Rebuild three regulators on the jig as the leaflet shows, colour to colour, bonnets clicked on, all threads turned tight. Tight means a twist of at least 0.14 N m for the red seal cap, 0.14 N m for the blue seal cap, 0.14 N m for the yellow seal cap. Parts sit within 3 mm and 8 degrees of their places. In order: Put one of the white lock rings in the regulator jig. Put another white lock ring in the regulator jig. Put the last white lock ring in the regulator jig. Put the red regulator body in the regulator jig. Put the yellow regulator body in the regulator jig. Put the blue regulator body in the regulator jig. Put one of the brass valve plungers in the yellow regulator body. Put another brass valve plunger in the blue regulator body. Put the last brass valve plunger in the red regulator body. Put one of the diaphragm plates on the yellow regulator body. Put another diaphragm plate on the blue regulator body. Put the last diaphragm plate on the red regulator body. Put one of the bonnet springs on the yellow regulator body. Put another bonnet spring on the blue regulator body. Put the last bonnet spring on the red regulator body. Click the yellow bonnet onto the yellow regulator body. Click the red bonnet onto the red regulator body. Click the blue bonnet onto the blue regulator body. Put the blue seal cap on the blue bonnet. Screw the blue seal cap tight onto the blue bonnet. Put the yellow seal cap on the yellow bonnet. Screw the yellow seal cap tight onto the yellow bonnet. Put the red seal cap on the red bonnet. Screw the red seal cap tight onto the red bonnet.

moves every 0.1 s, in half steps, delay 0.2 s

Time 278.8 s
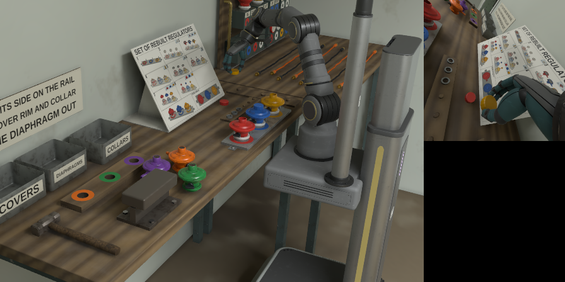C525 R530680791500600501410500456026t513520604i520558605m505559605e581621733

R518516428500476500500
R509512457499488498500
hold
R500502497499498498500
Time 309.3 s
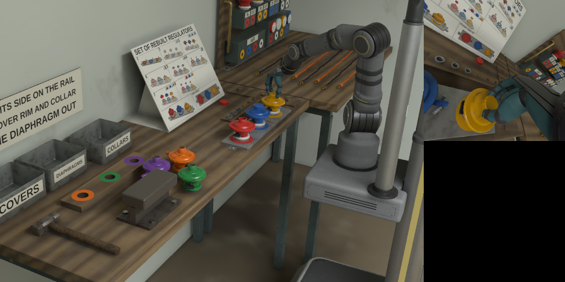C525 R564689762500600500465500594026t512520604i520558606m505559605e616616676

R498502501500634500500
R498504501500634500500
R500504500498634501500
R501504502500626500500
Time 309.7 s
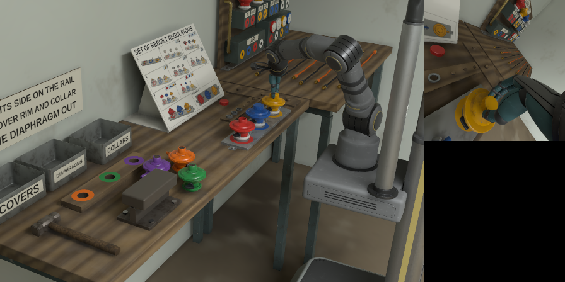C525 R564689762500600500543500590026t511519604i520557605m505559605e593627670

R502504499498612501500t506522494m500488496
R502504499498580501500
R502502499498546501500t510522494
hold
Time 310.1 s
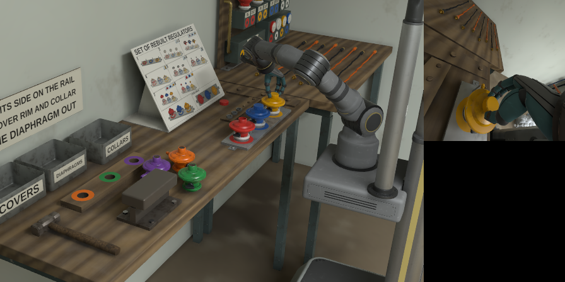C525 R563690762500600501591500542025t507520604i520555605m506560605e576638678

Rt512522494i498492498
hold
Rt513523494
Rt507512498i499496499m499493498
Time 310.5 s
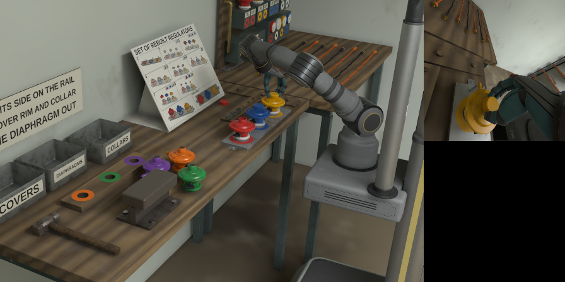C525 R563690762501600500593499535025t507519604i520555605m506560605e575639680

R502500499t499500500i500499500m500499500
R502498499t499499500i500501500m500501500
Rt499499500i500502500m500502500
R502488499t500499500i500502500m500502500
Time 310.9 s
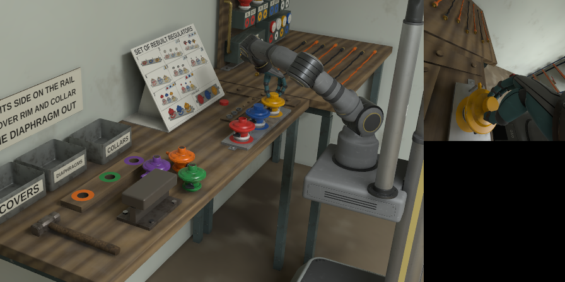C525 R564690762501600500594499535028t506517604i521555605m506561605e575639680

R502472499t500498500i500503500m500503500
R495450503500494500500t503492500i499511500m500508500
R483428510500482500500t504492500i499514499
R463432524500470500500t505494500i499510500m499504500
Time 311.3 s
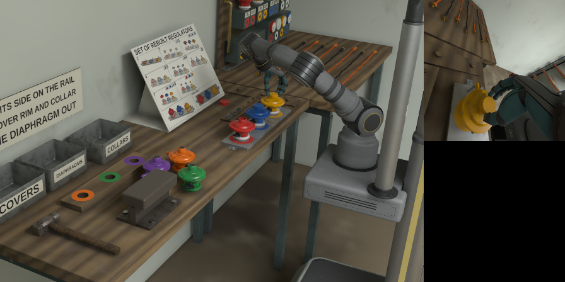C525 R564686762500600500593500536035t507515604i521561605m506565605e576638680

R442454536500462500500t503498500i500503500m499501500
R428486544500458500500t502500500
R424506545500454500500
R427516545500454500500t501500500
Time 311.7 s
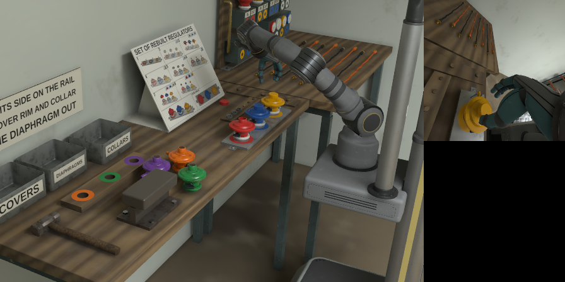C525 R553677768500600500582500557047t512509604i520570605m505569605e576637684

R430518543500452500500
R430520543500454503500
R431520542500452503500
R431520542501454502500
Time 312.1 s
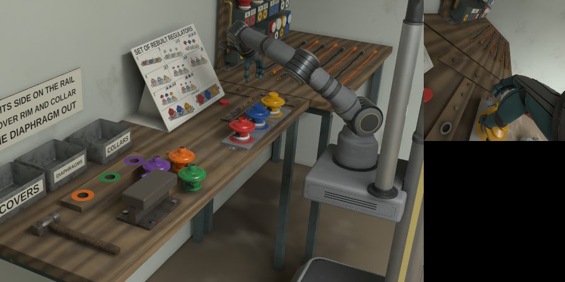C525 R541680775500600500563500578047t512509604i520569605m505569605e573640690

R431520542501454502500
R431526542500454500500
R433538543500454500500
R441554538500456500500
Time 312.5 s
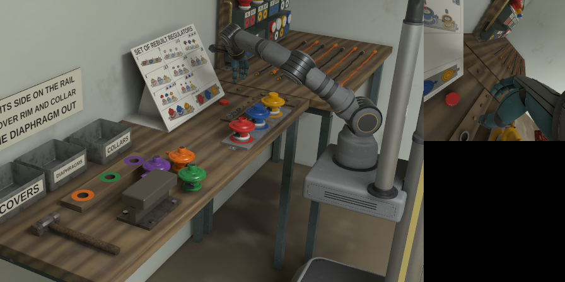C525 R530683781501600500542500591047t512509604i520569605m505569605e571643697

R457570526501460502500
R474570516500468503500e498504501
R490558507500480503500
R498536504
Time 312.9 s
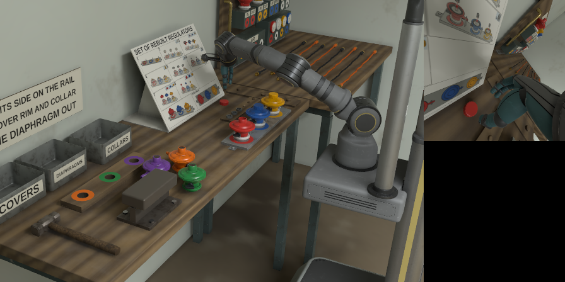C525 R521694787501600500518500598047t512509604i520569605m505569605e569647700

hold
hold
hold
hold
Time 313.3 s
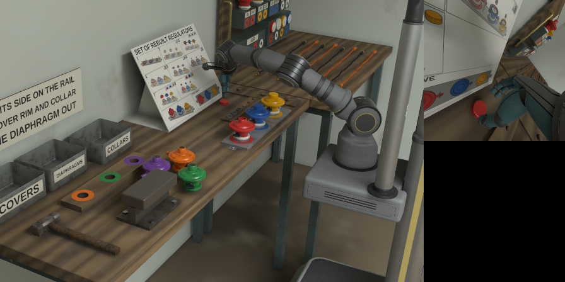C525 R521699787500600500515500599047t512509604i520569605m505569605e569647700

R500520500
R499540498
R500550497
R500542497
R500526500
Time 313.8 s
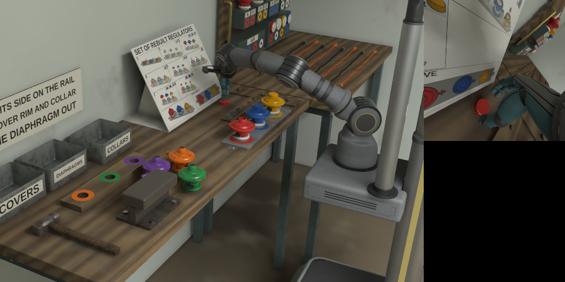C525 R521704787500600500515500599047t512509604i520569605m505569605e568649699

R500514500
hold
hold
hold
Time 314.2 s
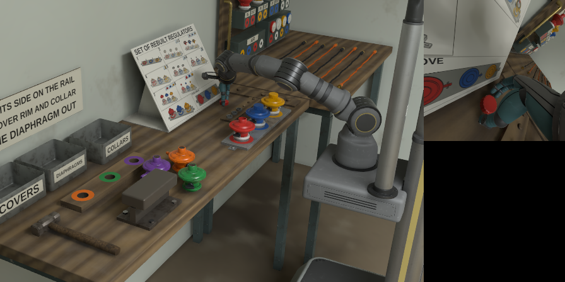C525 R521708787500600500515500599047t512509604i520569605m505569605e568650699

Rt500503500i500497500m500497500
Rt500505500i500495500m500495500
Ri500495500m500495500
Rt500505500i500495500m500495500
Rt500504500i500495500m500495500
Rt500504500i500495500m500495500
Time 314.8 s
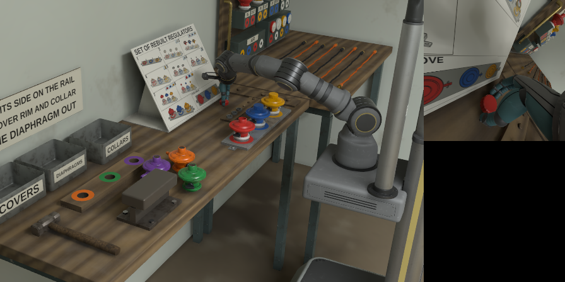C525 R521708787500600500515500599038t512513604i520565605m505564605e568650699

Rt500504500i500495500m500495500
Rt500504500i500495500m500495500
Rt500499500i500499500m500497500
Rt501508499i499496499m500497499
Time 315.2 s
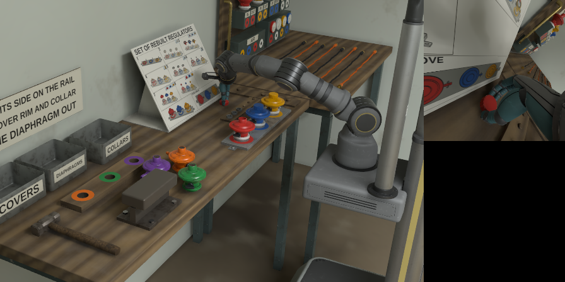C525 R521708787500600500515500599030t512517605i520559606m505559606e568650699

Rt502517496i499493498m500494497
Rt502524493i499490497m500491496
R500496500t502522494
R500484500t502522494i498488497m499489496
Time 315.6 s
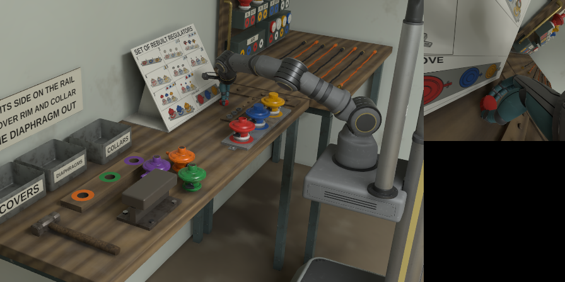C525 R521708787500600500515500599026t513519604i520558605m505558605e568650699

R500464500
R501438502
R500416500502496499500
R501406494502486499500
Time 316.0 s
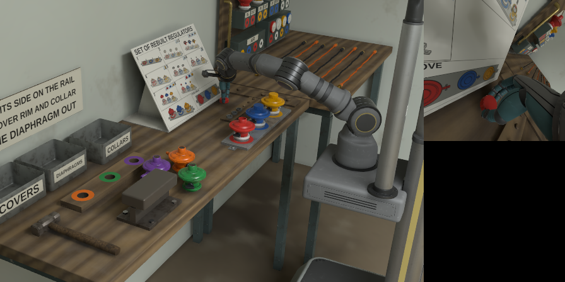C525 R521703786500600500515500599026t513519604i520558605m504557605e569648699

R503410483500472500500
R507430465500462500500e545434470
R510454449500458500500
R509476437500456500500
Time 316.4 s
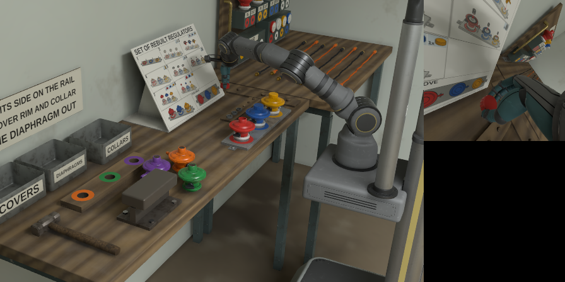C525 R521686783500600501498499600026t513519604i520558605m504557605e574640697

R511488436500456500500
R510494439500454500500
R510496441499454498500
R509496444499454498500
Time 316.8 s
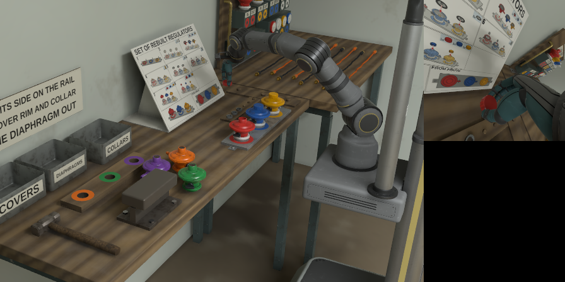C525 R523684773500600501474499597026t513519604i520558605m504557605e584629689

R509494444497456500500
R510496446498456501500t501522494m501490497
R509496447498456501500
R507496448500456500500
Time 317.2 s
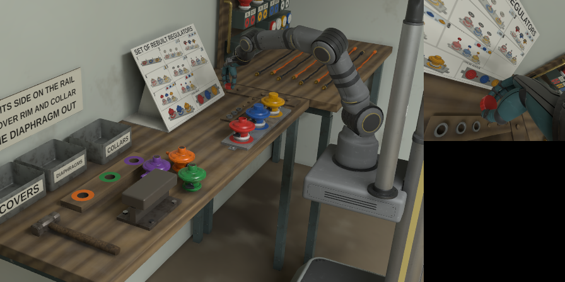C525 R524683762500600500448500586026t513519604i520558605m505557605e596621688

R507494448499456498500
R508494450499454498500
R508494450500454500500
R508494450500454500500
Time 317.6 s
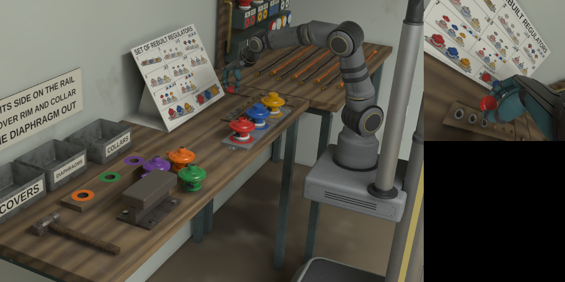C525 R526682752500600500424500565026t512519604i520558605m506558606e607617690

R508496450500456500500
R508496450497456500500
R508496450497456500500
R507494448499454498500
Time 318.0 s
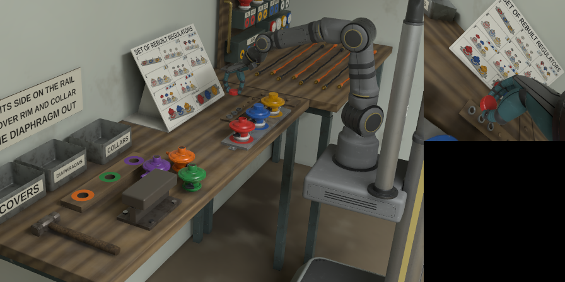C525 R527682744500600501411499545026t512519604i520558605m506558606e616615694

R509494447500454500500
R509494447500454500500
R509496447498456501500
R508496445499456498500
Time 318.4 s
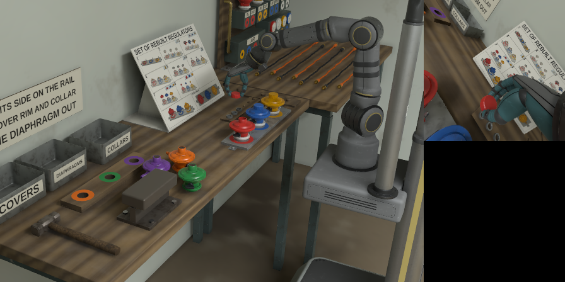C525 R529681735499600501402499519026t512519604i520558605m506558606e622614697

R509496444499456498500
R510496441499454498500e516500508
R510496439498454501500e513500508
R509496434500454500500
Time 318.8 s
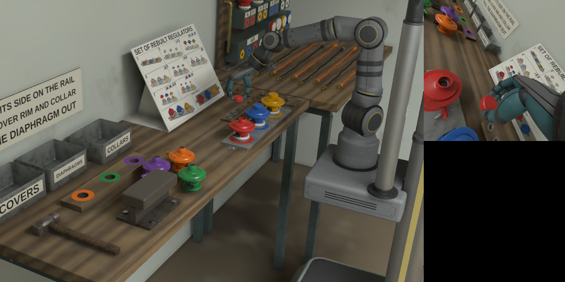C525 R530680723500600500401500488026t512519604i520558605m506558606e626614699

R511498433500456500500
R510504429499458498500
R510508431497460500500t503522494m499489496
R507512448499470498500
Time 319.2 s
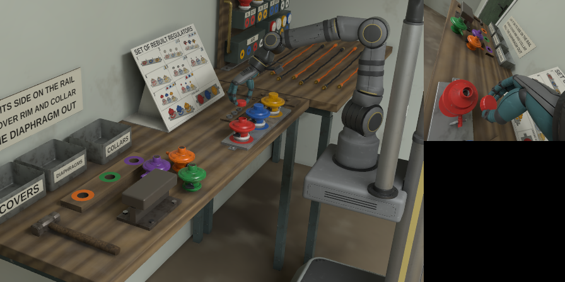C525 R532680711500600500408500462026t512519604i520558605m506558606e628615701

R506514467500482500500
R504512485
R501508494
R499502498
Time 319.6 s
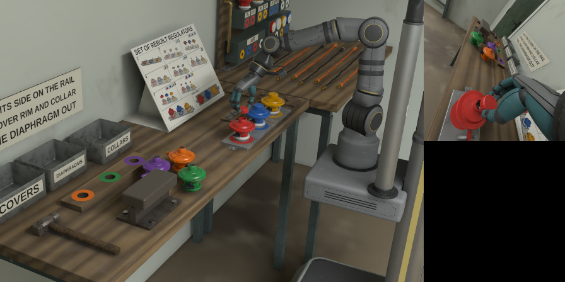C525 R533682705500600500412500452026t512519605i520558605m505557605e628615702

hold
R500500500
hold
hold
hold
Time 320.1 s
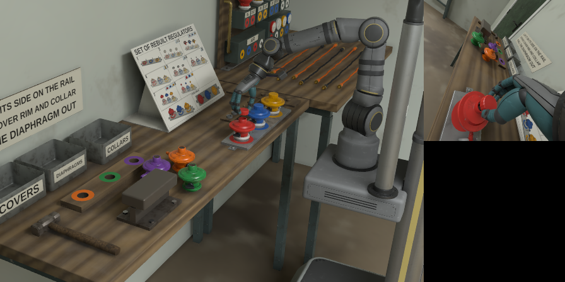C525 R533683704500600500412500452026t513519605i520558605m505557605e628615702

hold
hold
R500500503
hold
hold
R498500501
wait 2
R498508501
R498518501
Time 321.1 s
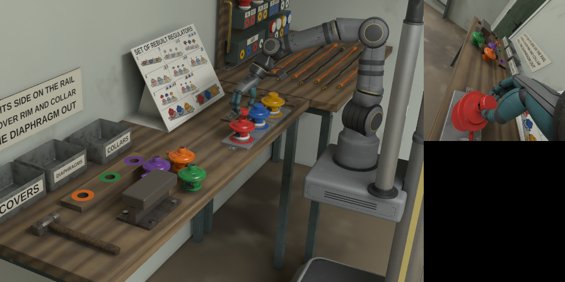C525 R533683704500600500412500452026t513519605i520558605m505557605e628615702

R497524500
R498522501
R498516501
R498512501
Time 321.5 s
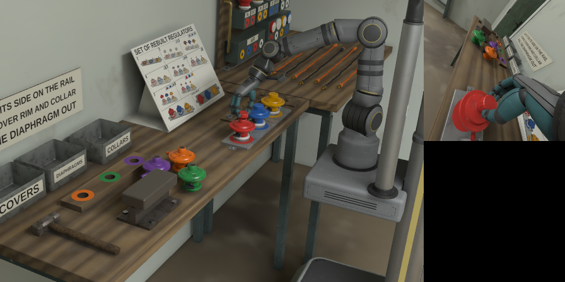C525 R533687704500600500412500452026t513519605i520558605m505557605e626615701

R500510500
R500510500
hold
hold
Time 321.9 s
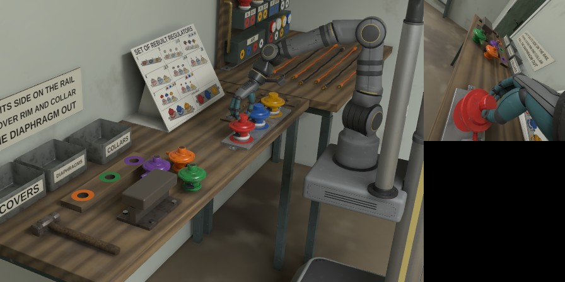C525 R533688704500600500412500452026t513519605i520558605m505557605e625614701

hold
R501504502499528498500
R501502502499558498500
R501502502500578500500
R500502500500578500500
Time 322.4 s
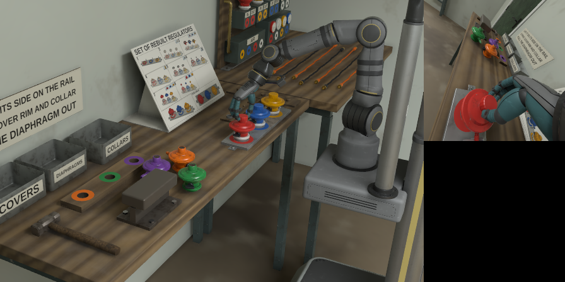C525 R533688704500600500406500465026t512519605i520558605m505557605e628615702

R500502500500576500500
R500504500500576500500
R500504500500578500500
R500502500500580500500
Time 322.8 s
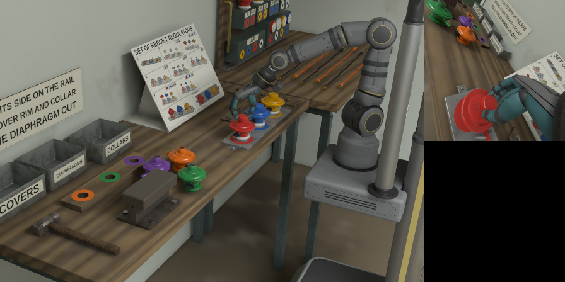C525 R533688704500600500401500511026t512519605i520558605m505557605e632615699

R500502500500590500500
R498502501500606500500
R498504501500620500500e428496461
R498504501503630500500
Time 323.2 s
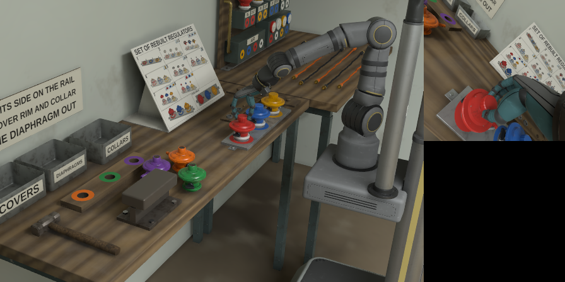C525 R533688704500600499420501560026t512519604i520558605m505557605e629614698

R498504501503632500500e405512398
R498502501503632500500e403530361
R500498500503632500500
R497500500501632502500
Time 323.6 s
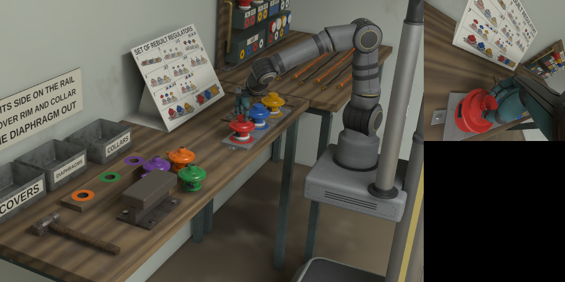C525 R533688705500600500486500599026t512519605i520557605m505557605e613616683

R497502500501632502500e388572423
R497502500500630500500
R498502501500624500500e400564495
R498502501499610498500
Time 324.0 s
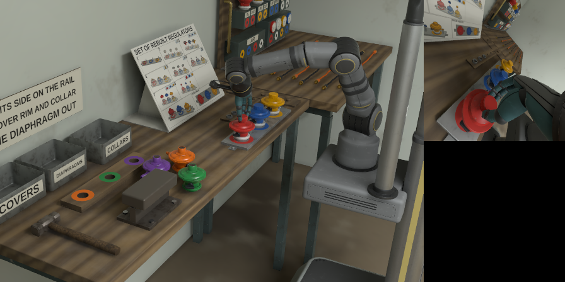C525 R533688704500600501569499572026t511519605i520557605m505557605e594627667

R498502501498586501500
R498502501500550500500
hold
R498502501500504500500
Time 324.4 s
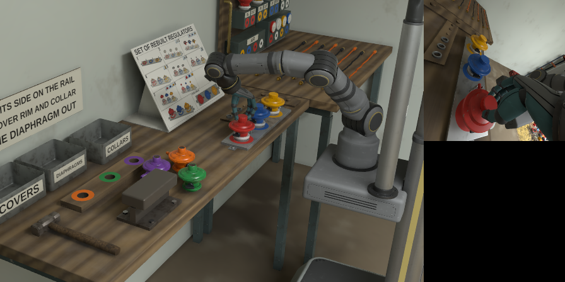C525 R533688704500600500594500534026t511519605i520557605m505557605e583635668

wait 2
R498500501t502514496i499493498m500494498
Rt500502500i500499500m500499500
Rt500499500i500501500m500501500
R500500503498496501500t500498500i500501500m500501500
R500500503498470501500t500498500i500502500m500502500
R500500503498440501500t500497500i500502500m500502500e539472489
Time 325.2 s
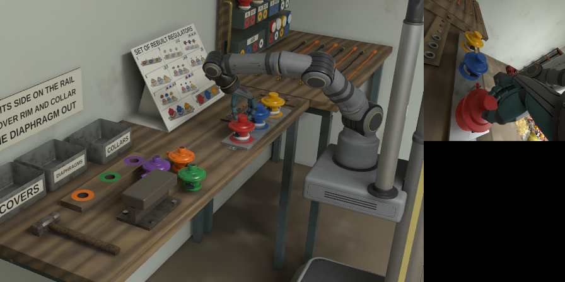C525 R533688704501600501595499532029t511517605i521559606m504559605e582636668

R501498502500406500500t501495500i499506500m500506500
R501498502500386500500t501496500m501507500e586440497
R501498502502374499500t501498500
R501498502500370500500i500501500m501501500e609428545
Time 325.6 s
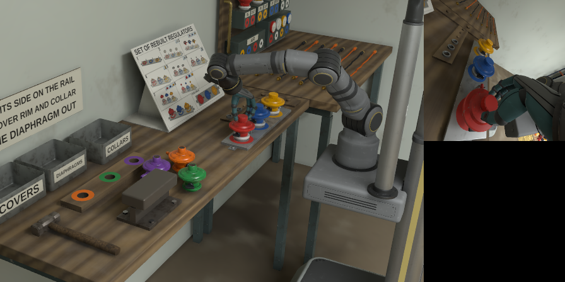C525 R532689704500600500576500565037t512514605i520564606m504563605e592629666

R500498503500370500500
R500500503500370500500
R500502503500370500500
R500502500500370500500e587480684
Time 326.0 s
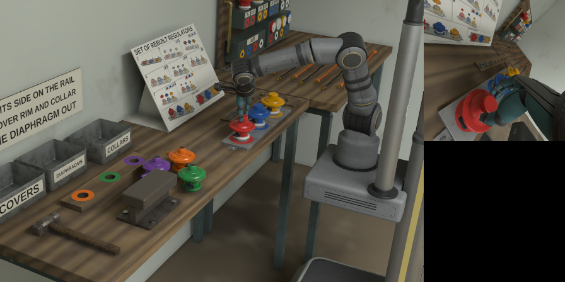C525 R533688704501600500496500600041t512513605i520566606m506566605e611617677

R498502501498370501500
R498498501498370501500e576532667
R500498503498370501500
R500498503498370501500
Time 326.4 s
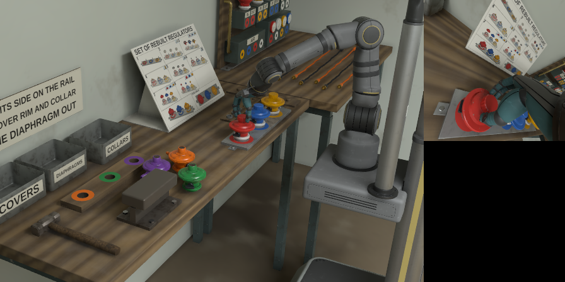C525 R533689704501600500432500574041t512513605i520566606m506566605e625616709

R500498503498370501500
R500498503500370500500
R500500503500370500500
R500502503500368500500
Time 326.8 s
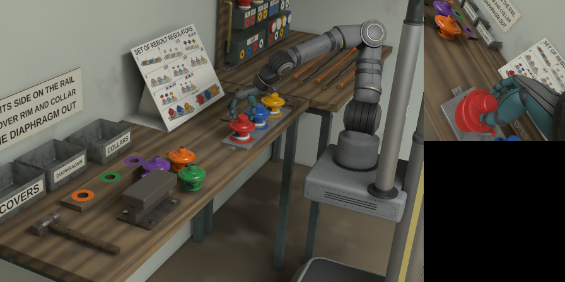C525 R533688704500600500400500503041t512513605i520566606m506566605e632633736

R498502501500368500500
R498502501500368500500e399616545
R498500501500368500500
R498500501500368500500
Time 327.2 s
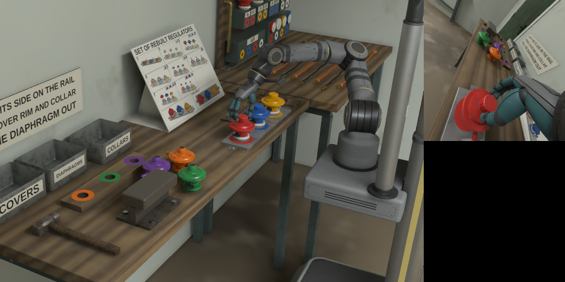C525 R533688704500600500435500424041t512513605i520566606m506566605e620656752

R500500500500368500500e380540473
R500498500500370500500
R500500500500370500500e393492444
R500498500501372502500e409454432
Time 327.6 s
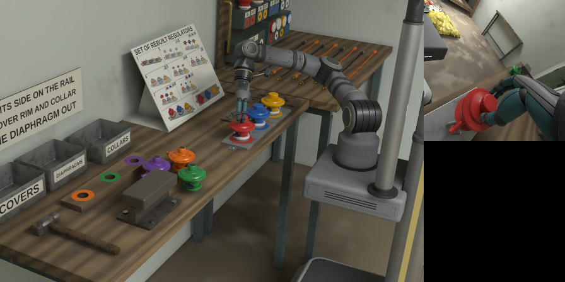C525 R533689704500600499500499400040t512513605i520566606m506566605e599666749

R500496500501384502500e433434430
R500494500503404500500e457418430
R500496503503440500500e478434449
R500496503
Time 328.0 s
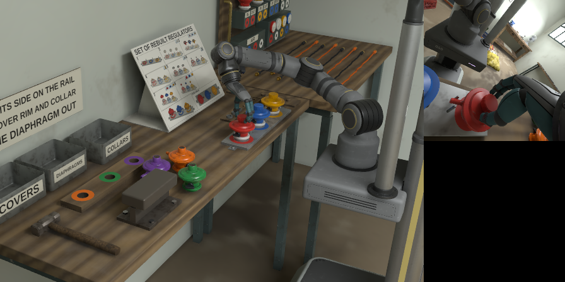C525 R533689704500600499569499427040t512513605i520566606m506566605e585657738

hold
hold
hold
Rt500506500i500494500m500495500
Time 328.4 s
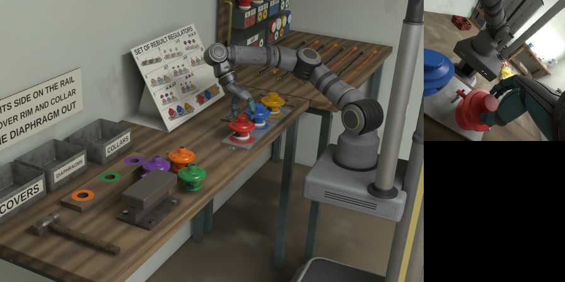C525 R532688704500600500581500441040t512513605i520566606m506566605e585652734

hold
Ri500494500m500495500
Rt500505500i500499500m500494500
Rt500505500m500494500
Rt501503499i499496499m500498499
